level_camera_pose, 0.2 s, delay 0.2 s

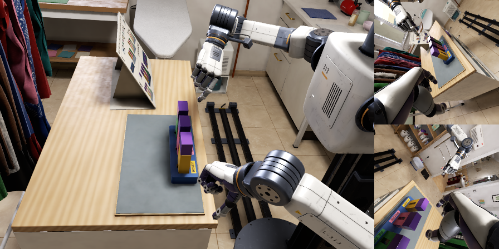R 82 507 801, -40 92 -4, 8 -1 -100, 44, tips 15 6 124, 15 87 125, 6 44 74, -10 40 66, -21 39 59. L 107 569 441, -35 93 -8, 22 0 -97, 36, tips 15 -12 124, 15 -82 125, 7 -43 74, -10 -40 66, -21 -39 60. Base. Camera 796, 5 62 78, 100 -9 0
R520627450460592496508499400044t500500500i500500500m500500500r500500500l500500500 L527642360465593492522500403036t500500500i500500500m500500500r500500500l500500500 B500500500

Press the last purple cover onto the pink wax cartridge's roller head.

done
